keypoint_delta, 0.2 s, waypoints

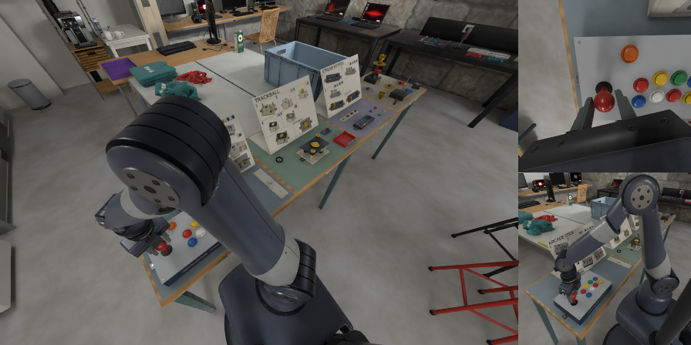R -315 604 202, 1 100 0, 55 -1 83, 40. Camera 711, 0 76 64, 100 0 0

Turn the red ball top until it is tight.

R500500501503500505496500493
